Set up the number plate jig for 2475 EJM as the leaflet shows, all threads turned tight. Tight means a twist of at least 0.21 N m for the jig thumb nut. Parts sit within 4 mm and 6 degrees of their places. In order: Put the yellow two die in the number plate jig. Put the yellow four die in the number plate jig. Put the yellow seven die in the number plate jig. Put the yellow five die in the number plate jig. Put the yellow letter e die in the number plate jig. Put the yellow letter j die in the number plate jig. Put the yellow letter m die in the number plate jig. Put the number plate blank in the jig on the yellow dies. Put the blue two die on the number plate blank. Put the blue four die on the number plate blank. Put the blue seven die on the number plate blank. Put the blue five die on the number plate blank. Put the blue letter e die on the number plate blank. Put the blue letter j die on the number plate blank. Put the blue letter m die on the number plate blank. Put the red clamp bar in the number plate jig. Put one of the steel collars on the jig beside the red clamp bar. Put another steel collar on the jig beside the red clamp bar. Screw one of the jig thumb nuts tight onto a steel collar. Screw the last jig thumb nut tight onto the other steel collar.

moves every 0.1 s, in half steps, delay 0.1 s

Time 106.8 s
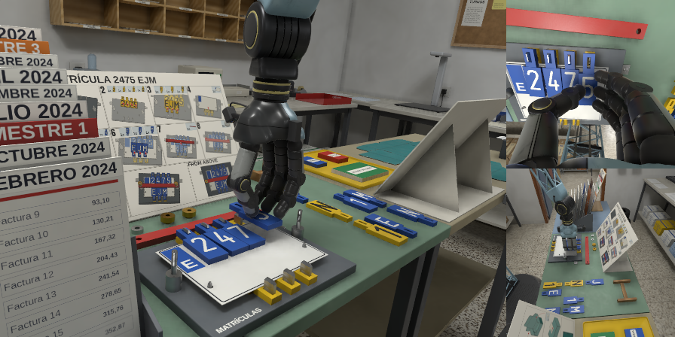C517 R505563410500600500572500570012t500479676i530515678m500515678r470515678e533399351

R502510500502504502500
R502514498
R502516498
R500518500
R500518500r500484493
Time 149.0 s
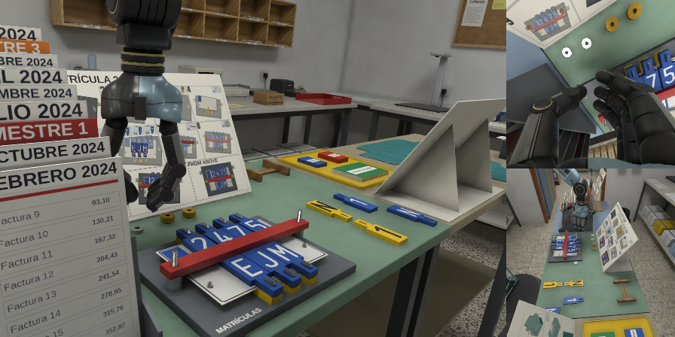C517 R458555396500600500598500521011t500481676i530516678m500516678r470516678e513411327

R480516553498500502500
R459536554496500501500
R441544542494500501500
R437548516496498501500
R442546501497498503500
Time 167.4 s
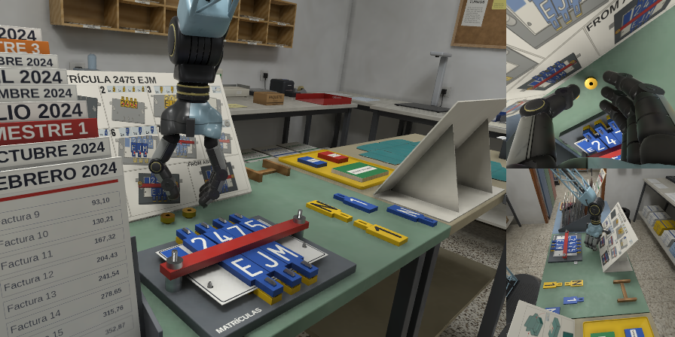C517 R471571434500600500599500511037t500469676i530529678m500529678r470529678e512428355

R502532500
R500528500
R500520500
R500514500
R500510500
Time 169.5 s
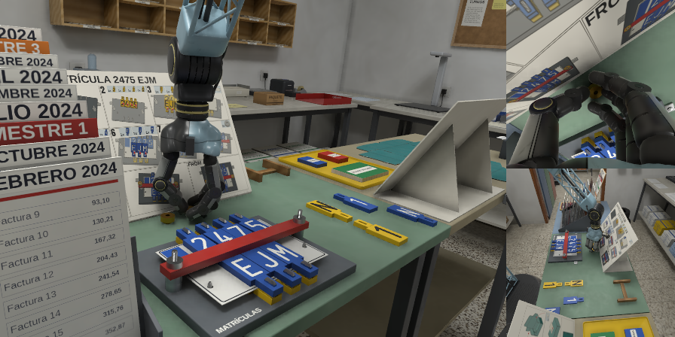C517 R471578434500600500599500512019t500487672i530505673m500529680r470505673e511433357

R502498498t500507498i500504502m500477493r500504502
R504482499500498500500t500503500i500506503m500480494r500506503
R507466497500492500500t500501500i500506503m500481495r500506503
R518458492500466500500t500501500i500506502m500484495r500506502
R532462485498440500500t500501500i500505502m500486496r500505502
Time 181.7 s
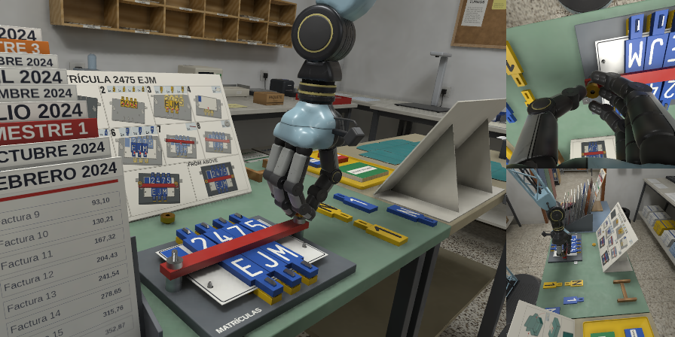C517 R524563412499600500403500476020t500481675i530510675m500524678r470509675e570393379

R494500499500616498500t500513495i500502501m500486496
R494500499500616498500t500512496i500502501r500502501
R494500501502616500500
R496500501502618500500m500487496
R495500503502618500500t500511495i500501500r500501500
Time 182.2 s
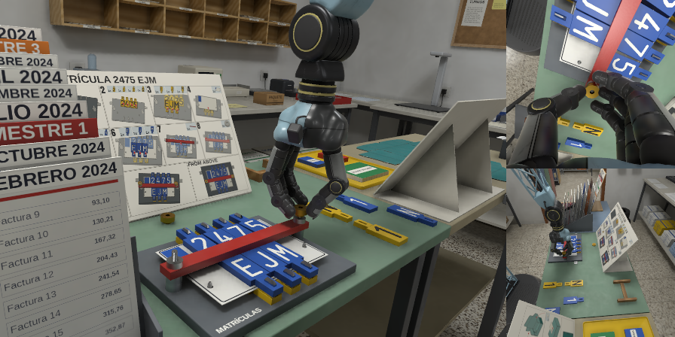C517 R523563411500600500429500571020t500480675i530512675m500524678r470511676e558392370

R495500503500618500500t500510496i500502500m500488496
R497498503502616500500r500502500
R497498505502616500500t500511496i500501500r500501500
R499498506502616498500t500514495i500499500m500487496r500499500
R499500506500618498500t500516494i500498500m500486496
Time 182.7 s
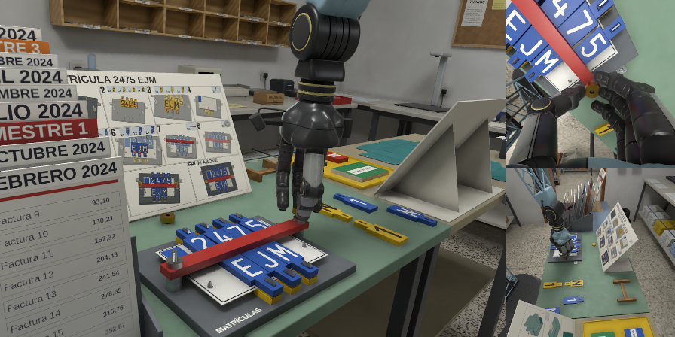C517 R523563411500600500513500599020t500480675i530513675m500523678r470512676e548393361

R501500506502618500500
R501498506502618500500i500498500r500498500e449514454
R503498507502612498500t500510497i500499500m500491498r500499500
R503500505502600498500t500503499i500501500m500498499r500501500
R503500505502580498500t500500499m500501500
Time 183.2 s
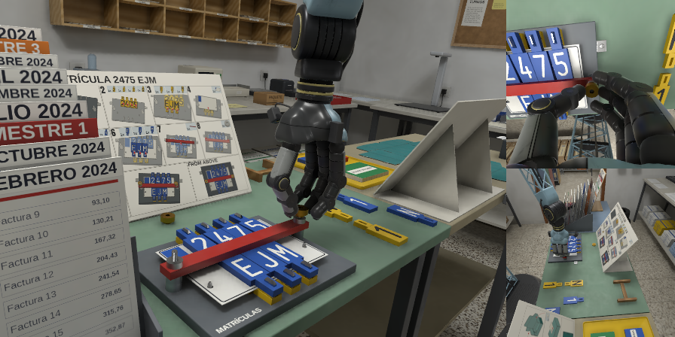C517 R522563411500600500590500544021t500479676i530511675m500523679r470511675e536396350

R505498505502546500500t500500499i500502500r500502500
Rt500500499i500502500m500502500r500502500
Ri500502500m500502500r500502500
R502500502t500498499i500505500m500504499r500504500
Rt500496499i500510501m500505499r500511501
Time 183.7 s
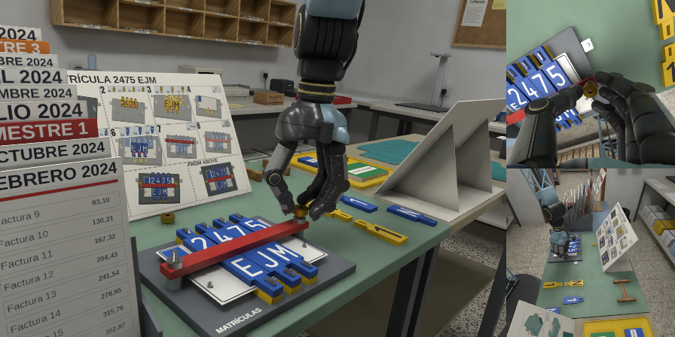C517 R523562411499600500597500525027t500475676i530514675m500526678r470514675e534397348

Rt500495500i500511502m500503500r500511502
Rt500495500i500509502m500501500r500509502
R500500500500492500500t500498501m500499501r500505502
R500500500500462500500m500498500r500503501
R500500500498430500500
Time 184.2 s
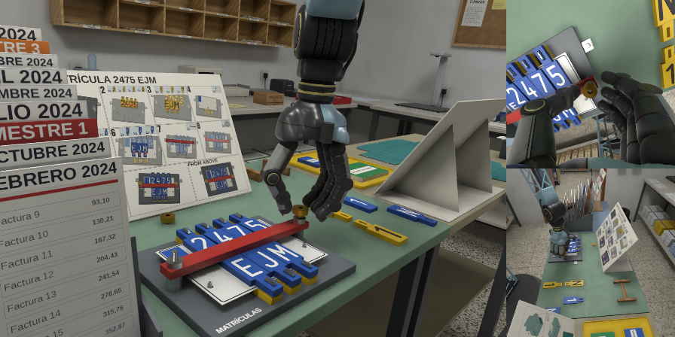C517 R523563412500600500591500542034t500470676i530526677m500528678r470526678e535397350

R500500500498406500500t500501500i500501501
R500500500500392500500r500501500
R500500500500386500500
R502498500500384500500
R500498502498384502500
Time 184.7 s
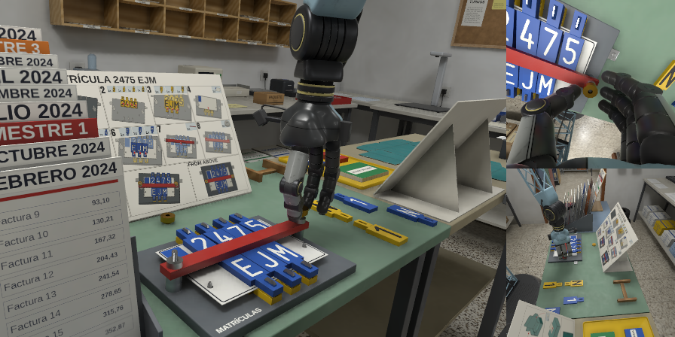C517 R523563412500600501516499599033t500471676i530527678m500527678r470527678e545393359

R500500500498386502500
R500500500498386500500
R500500498500386500500
R500500498500386502500
R502500500498386502500
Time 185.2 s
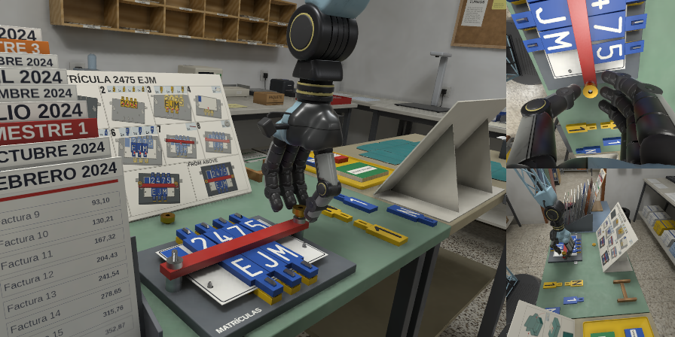C517 R523563411500600501431500572033t500471676i530527678m500527678r470527678e556392368

R500500502498386500500
R498500500500384500500
R500500498500384500500
R502500500498386502500
R500500500498386502500
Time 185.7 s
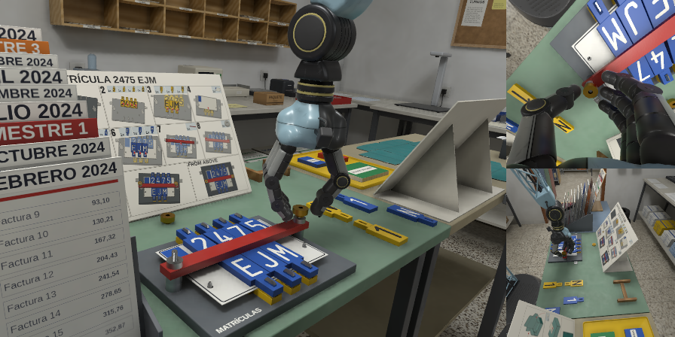C517 R523563412500600500403500477033t500471676i530527678m500527678r470527678e568392378

R500500500500386500500
R500500498500386500500
R500500500500386500500e543512536
R500500502498388502500
R500500500498390502500
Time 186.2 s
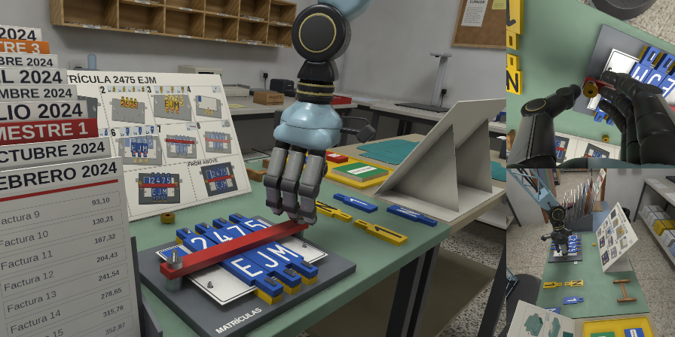C517 R523562412500600500479500402033t500471676i530527678m500527678r470527678e579396388

R500500500500392502500
R500500500500394500500t500502500i500497500m500498500r500498500
R500502498500402500500t500505500i500494500m500495500r500495500
R500502500500418502500m500495500r500495500
R500500498500452502500t500505500i500494500m500495500r500495500
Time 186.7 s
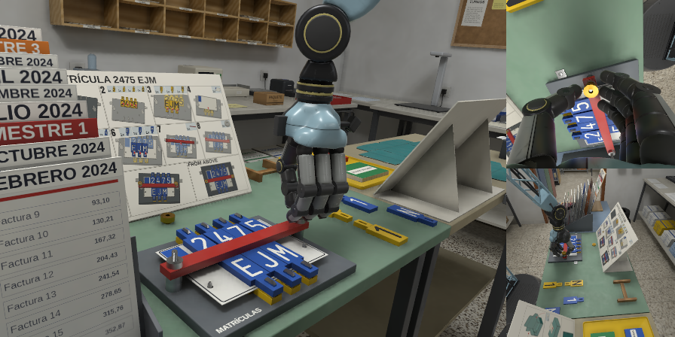C517 R523563412500600500555500416026t500474676i530522678m500524678r470523678e590401397

R500500500500482500500t500501500m500499500r500495500
Rt500511496i500494498m500494498r500495498
R500502500500506500500t500522491i500490496m500488496r500490496
R500500500500532500500t500530485i500486493m500482493r500487494
R500500498500564500500t500528486i500489495
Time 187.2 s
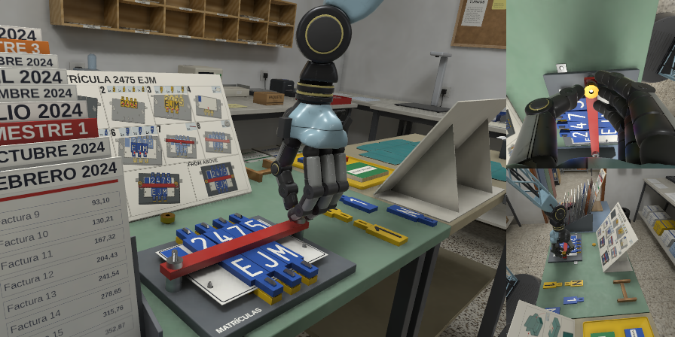C517 R522563412500600500550500413021t500480674i530508673m500524678r470510674e590401397

R503500497500590500500t500527487i500492497m500479492r500492497
R505498495500606500500t500525489i500497500r500497500
R506498493500612500500t500523490i500499501m500478493
R504498493500612498500t500521491i500502501m500479493r500501501
R502498492500614498500t500519492i500503501m500481494r500502501
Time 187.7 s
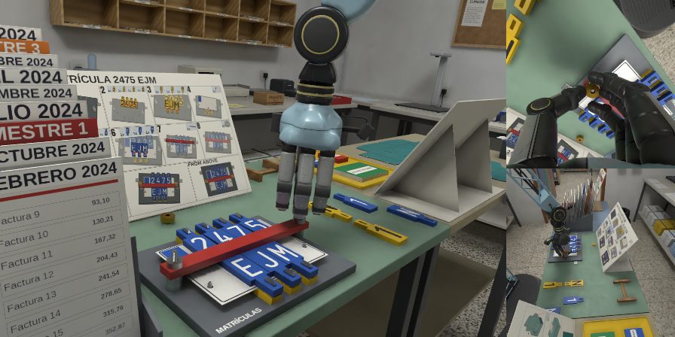C517 R523563413500600500460500408020t500480674i530505673m500524678r470506673e580396389

R502498492500616498500t500517493i500504501m500482494r500504501
R500498492500616500500t500515494i500503502m500483495r500504502
R499498494500616500500m500484495
R497498495500618498500t500515494i500502501r500502501
R497498495500618498500t500514494
